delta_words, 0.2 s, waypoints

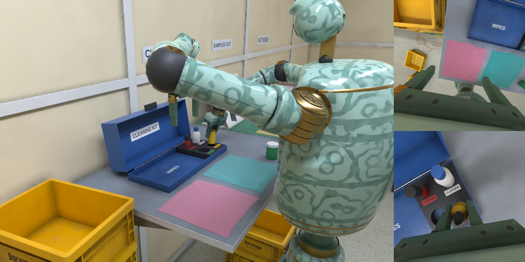R 67 503 1417, -23 94 24, 72 0 70, 33. L -36 276 936, 0 100 0, 52 0 85, 110. Base. Camera 587, 0 32 95, 100 0 0

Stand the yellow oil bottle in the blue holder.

R down 6 away 2 tipaway 0 close 10 L right 0 B500500500
